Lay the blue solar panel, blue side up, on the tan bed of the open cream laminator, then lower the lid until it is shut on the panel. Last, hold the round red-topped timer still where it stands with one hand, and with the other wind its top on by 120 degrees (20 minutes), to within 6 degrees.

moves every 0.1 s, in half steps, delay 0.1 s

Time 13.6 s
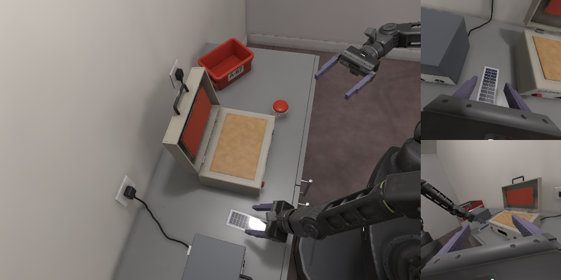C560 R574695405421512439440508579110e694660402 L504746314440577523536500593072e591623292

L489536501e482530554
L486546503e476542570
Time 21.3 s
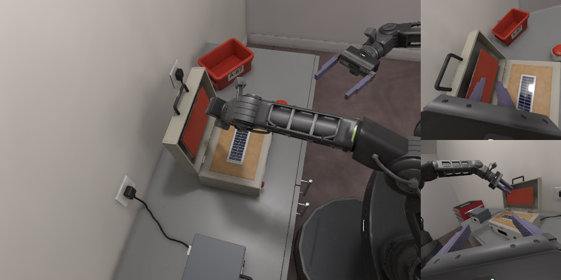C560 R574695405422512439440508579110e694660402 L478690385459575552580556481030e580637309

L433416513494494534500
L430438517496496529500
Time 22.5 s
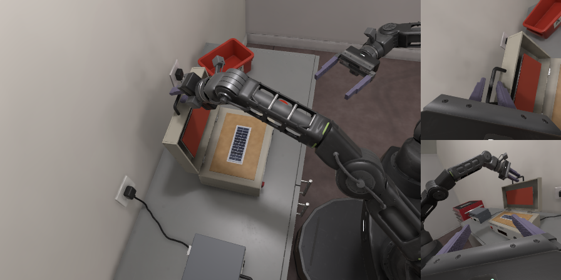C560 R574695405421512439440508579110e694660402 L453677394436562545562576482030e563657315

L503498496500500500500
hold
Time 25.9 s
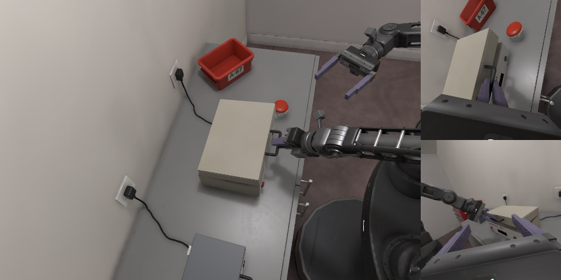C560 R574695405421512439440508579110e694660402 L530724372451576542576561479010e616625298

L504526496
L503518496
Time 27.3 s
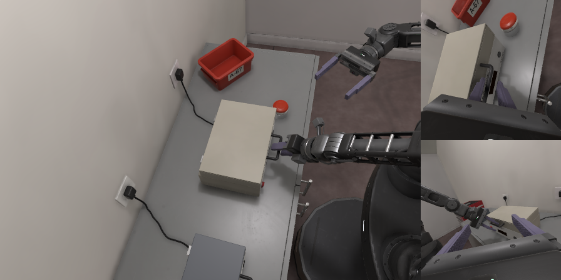C560 R574695405421512439440508579110e694660402 L531734371452578541577559478032e611626300

hold
hold
R499500498504498498470 L503492496
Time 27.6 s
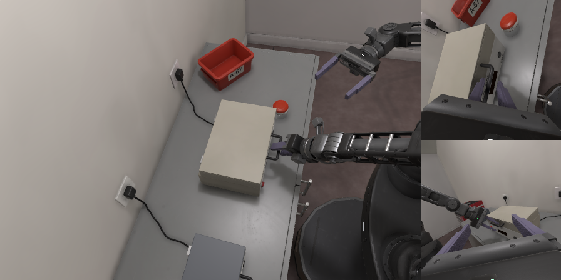C560 R574695405421512439440508579110e694660402 L531734371452578541577559477032e611626300

R499502498507496496500 L507484492
R501504497513494494500 L512474488
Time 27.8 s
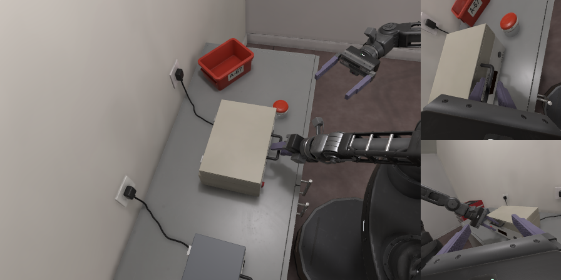C560 R574695405422513439439507579110e694660402 L531733371452578541578559477032e612626300

R501506497518490491500 L518464487502500499540
R499508498524486490500 L523464497507496496540
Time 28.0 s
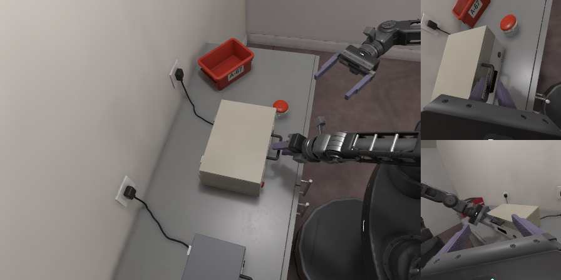C560 R574696405424517438438505578110e692658402 L532731370452578541577559477032e614625298

R499510498528484488500 L522470514515490495540
R500510500530482485500 L521484530521486492540
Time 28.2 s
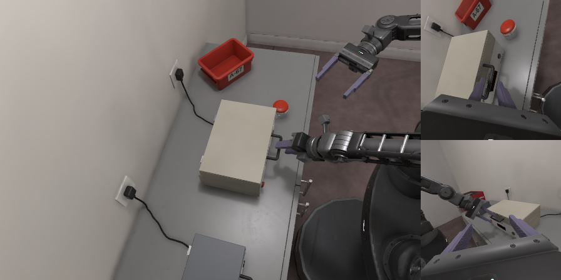C560 R574697405428526436434501575092e689655402 L535727370453578542578559480033e618624295

R499510498532482484500 L519498542525486492538
R499512498531482487500 L517504547527486491500
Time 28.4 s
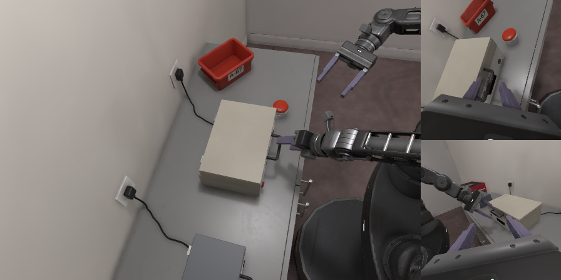C560 R574698405432534435430497572080e685650403 L537725372453576544580558486046e619624294

R501512502531482487500e468470498 L516504546527484491500
R501510502530482485500e467470496 L518502545527484491500
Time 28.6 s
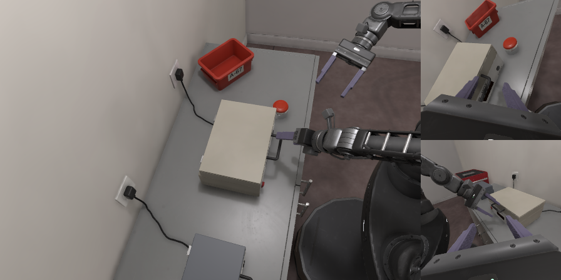C560 R574699406439546435425493566080e681646402 L539725377453573549583556496064e615623294

R499510503530482485500 L518500545527484491500
R496514504530482485500 L514502542527486491500
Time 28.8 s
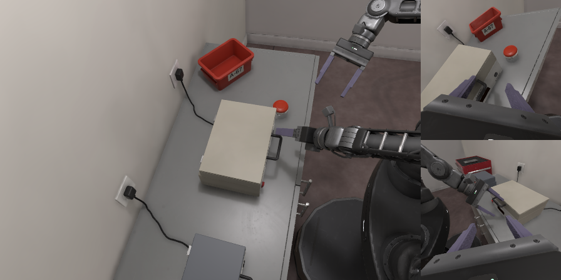C560 R574700406446556437420490560080e678642402 L541726382452570553584553507080e611623295

R493518508531482487500 L516504541527486491500
R487524509531482487500 L517506543529484490500
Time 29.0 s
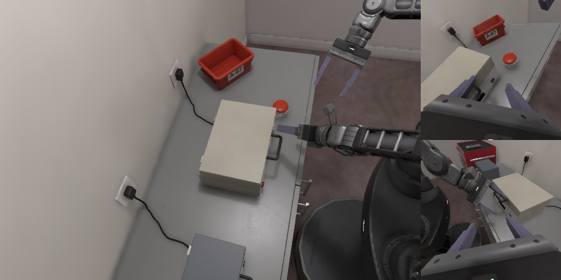C560 R574702407454566441416488553080e673639401 L542726387451566557585549517080e605623296

R484528512531482487500 L517512543527486491500
R477534516532484484500 L516518541526486489500
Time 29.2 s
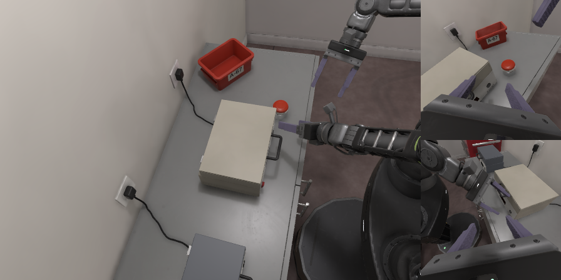C560 R572705408463577448411486543080e667635400 L544727393449560561586543529080e601624298

R470536517530484485500e421464481 L514522538526486489500
R472534516526486489500 L511522530523488493500
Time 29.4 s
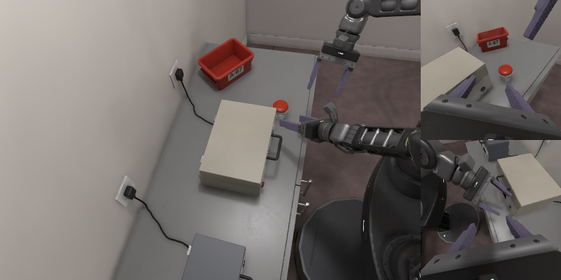C560 R570709410471584455408487536080e660631398 L546729398448556564585536538080e598627302

R474530515521488492500e446486491 L510520524518490496500
R477526516519490493500e470508520 L511518522515492495500
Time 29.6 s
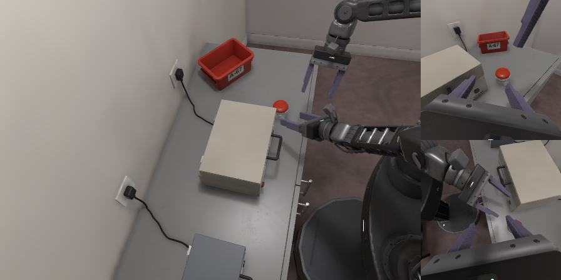C560 R567712411476589461405488530080e651628396 L547731401447553566584531544080e596630306

R470534520522488491500e484536557 L512524523517490494500
R455550527528486488500e470556579 L512536528523488493500
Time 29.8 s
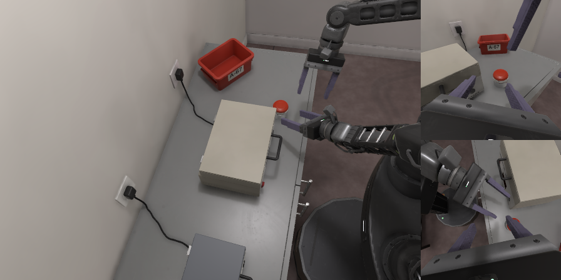C560 R564716414482593468404489524080e648628398 L548734405445550567583525550080e595632309

R440564532530484488500 L512546530525486492500
R432570534531484487500 L510548529525486492500
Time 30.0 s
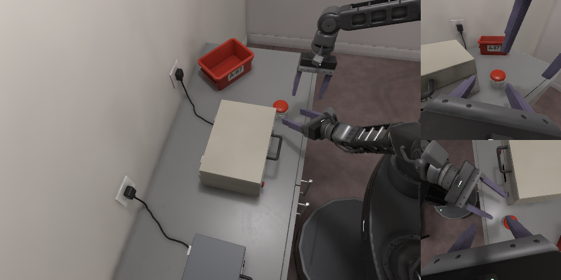C560 R559721417487596476402492518080e645635407 L549738408443546568581519555080e594637314

R435564530530484488500 L509544522523488493500
R445554525525486492500 L509538518517490494500e504548540
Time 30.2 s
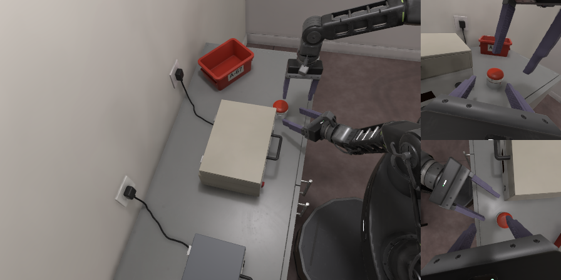C560 R552729421494599486401496511080e636642414 L550744412440541569578510561080e594643320

R461540520518492496500e452544524 L508528512513494496500e503538530
R475526512512496496500e470538520 L505518506508496498500e493526517
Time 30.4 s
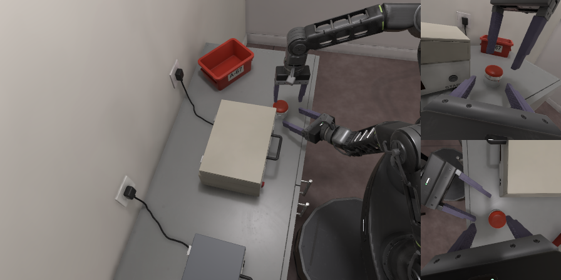C560 R545736424499600495400499505080e628647417 L551748414439538569576504565080e594648325

R487514504506498499500e483522511 L502508504504498498500e488516508
R496502500 L502502499e492506502
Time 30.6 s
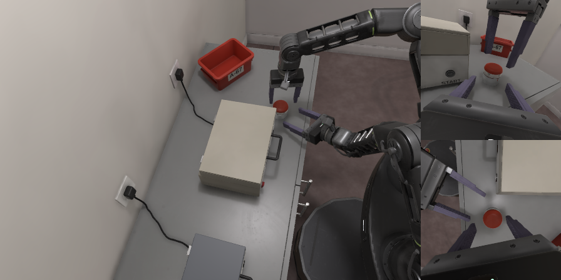C560 R543738426500600498400500504080e624651420 L552750415438536570575501566080e593651327

hold
hold
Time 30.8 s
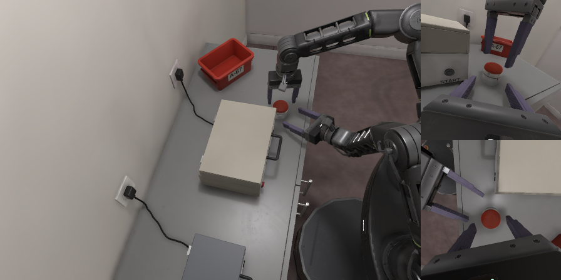C560 R542740426500600500400500503080e624652420 L552751415438536570575500567080e592652327

hold
hold
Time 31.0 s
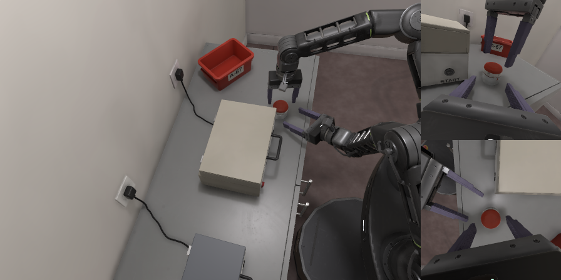C560 R542740426500600500400500503080e624652420 L552751415438536570575500566080e592652327

hold
R503496496
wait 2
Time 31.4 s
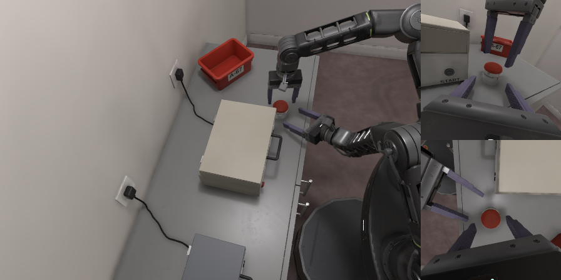C560 R542739426500600500400500503080e624652420 L552751415438536570575500566080e592652327

hold
R501498497500482500500 L498500501
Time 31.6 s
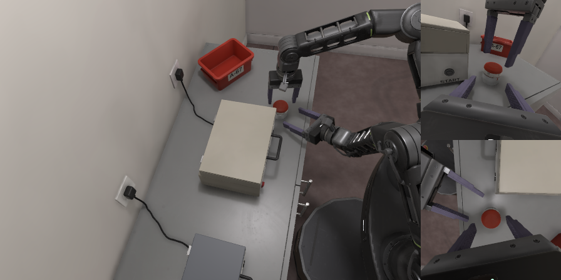C560 R542739426500600500400500503080e624652420 L552751415438536570575500566080e592652327

R501498497500460500500 L494502505
R502498499500442500500 L487506511
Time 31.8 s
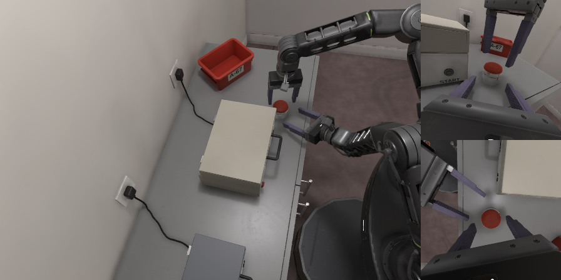C560 R542739426500600500400500493080e624652420 L551751416438536570575500566080e592652327

R501498497500430500500 L484510517
R501498497500428500500 L479512521
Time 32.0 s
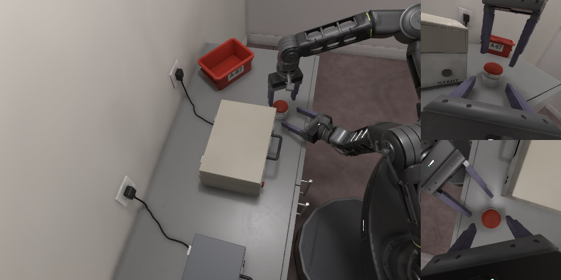C560 R542739426500600500403500476080e624653421 L550752417438536570575500566080e591653328

R501500497500432500500 L478514524503498501500
R501510497500444500500 L478512524
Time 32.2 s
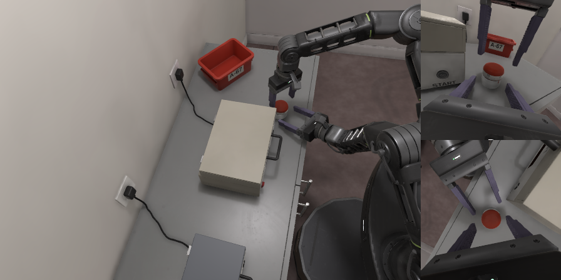C560 R542739426500600500416500445080e625655422 L547754420438536569575500567080e590656329

R501522497500458500500 L479510521500500500500
R502534499502470499500 L480508519
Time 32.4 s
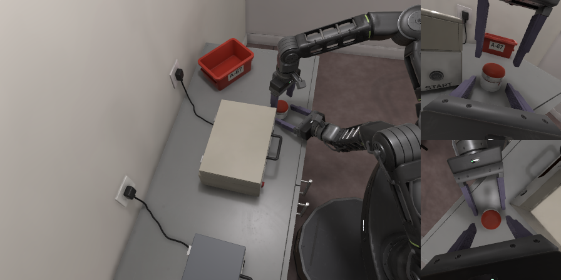C560 R542741426500600499429500430080e625657423 L545756423437535569574500567080e589659330

R503540496502480499500 L484504517
R501532497501486502500 L490502512
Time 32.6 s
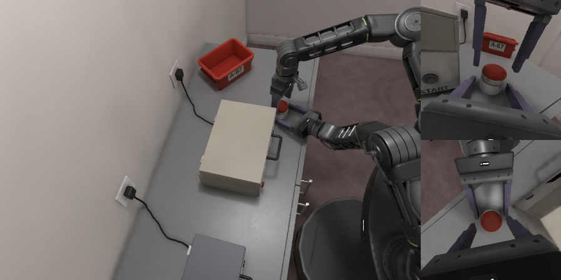C560 R542744426501600500435500424080e625659424 L543756425437536569574500567080e588661331

R501522497501492502500 L495500507
R501510497
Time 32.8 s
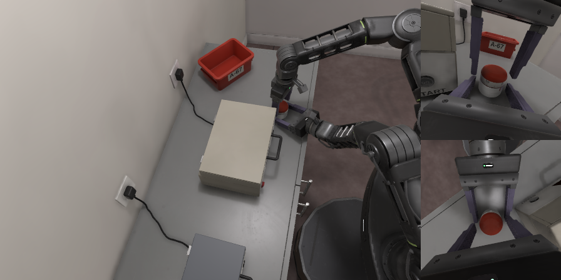C560 R542749426500600500440500420080e624661425 L541757427437536569574500567080e588662332

R501502497500500500500 L499498498
hold
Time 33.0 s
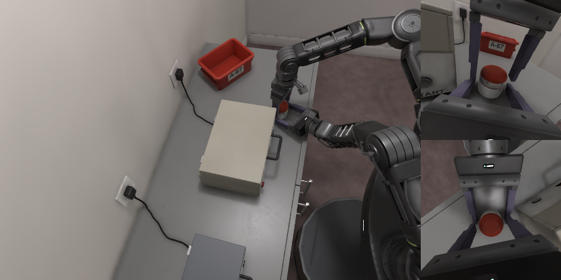C560 R542750426500600500440500420080e624662426 L541757427437536569574500567080e587663332

R501496497500500500460 L501498497500500500460
R501496497500500500460 L501498497500500500460e508502503
R501498497500500500460 L501498497500500500460
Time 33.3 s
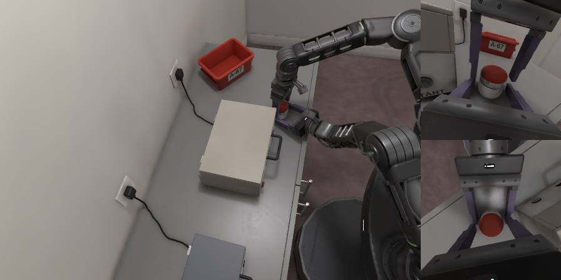C560 R542750426500600500440500420080e624662426 L541757427437536569574500567080e587663332

hold
R501498497500500500460 L502498499500500500460
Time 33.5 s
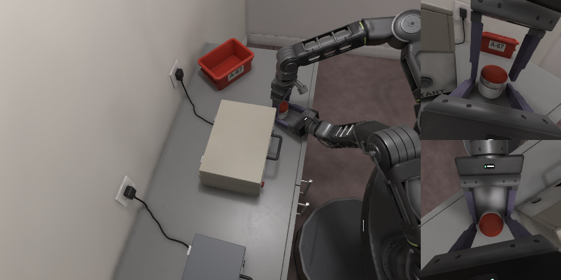C560 R542750426500600500440500420078e624662426 L541757427437536569574500567080e588663332

R501498497500500500460 L502498499500500500460
R502498499500500500490 L501498497500500500490
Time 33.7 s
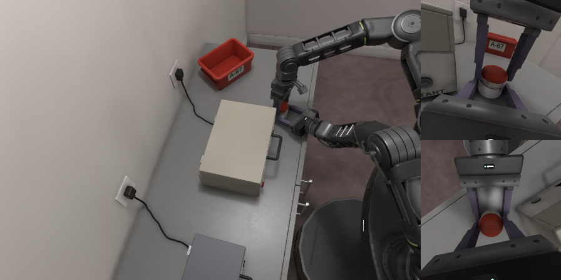C560 R542750426500600500441500420061e624662426 L541757427437536569574500567061e588663332

R502498499500500500490 L501498497500500500490
R502498499500500500490 L501498497503500501490
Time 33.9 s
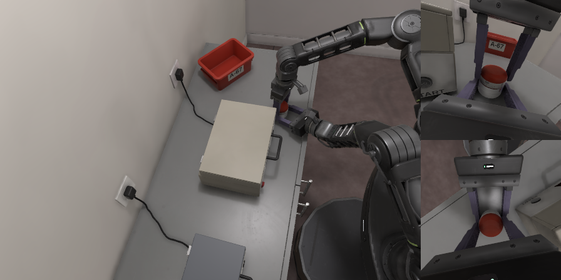C560 R542750426500600500441500420061e624662426 L541757427437536569574500567061e588663332

hold
hold
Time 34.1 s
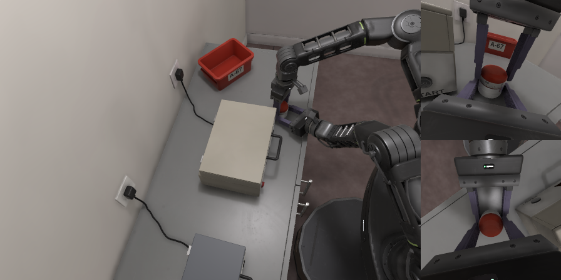C560 R542750426500600500441500420061e624662426 L541757427437536569574500567061e588663332

L501498497500500500500
hold
hold
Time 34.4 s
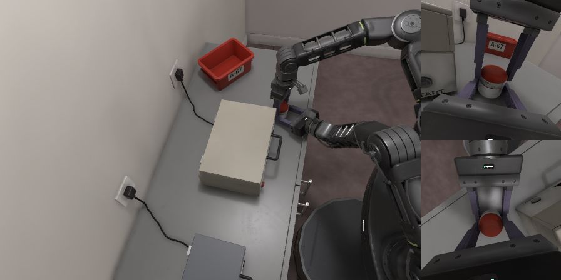C560 R542750426500600500441500420061e624662426 L541757427437536569574500567061e588663332

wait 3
L502498495
hold
hold
R502498499502508499500
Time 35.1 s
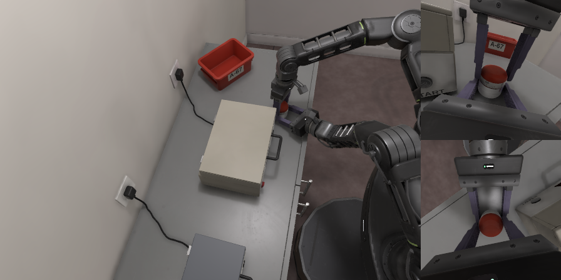C560 R542750426500600500440500420061e624662426 L541757427437536569574500567061e588663332

R502498499502520499500
R502498499500538500500
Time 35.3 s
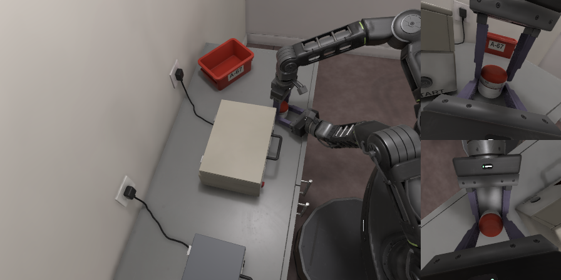C560 R542750426500600500437500422061e624662425 L541757427438536570574500567061e588663332

R502498499501556502500
R502498499501574502500
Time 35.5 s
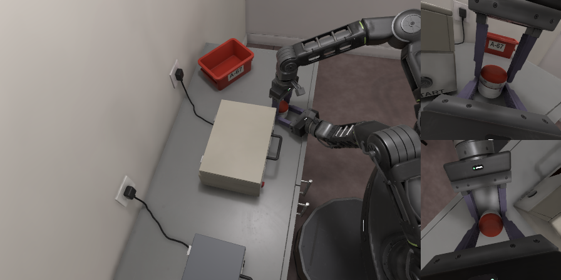C560 R542750426500600500429500430061e624661425 L541757427438536570575500567061e588663332

R502498499502586499500e492480488
R500498500502598499500
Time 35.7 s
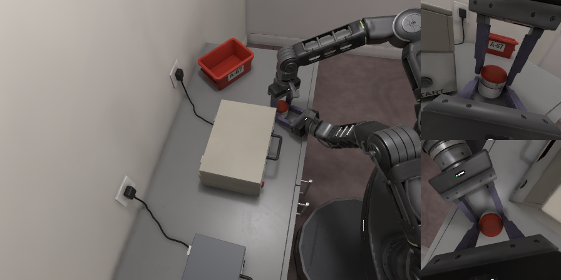C560 R542750426500600500409500458061e624660424 L541757427438535570575500567061e588663332

R501498502502606499500e499496498
R503498501503608501500
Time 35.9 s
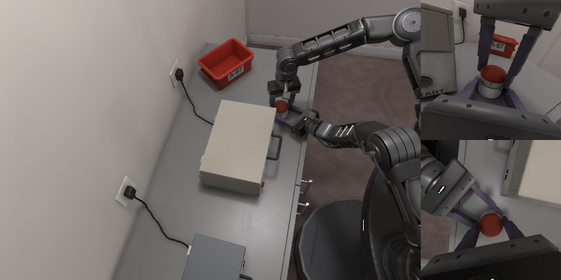C560 R542750426500600500400500495061e623658423 L541757427438536570575500567061e588663332

R503498501503606501500e500500500
R502498499502600499500e501504502
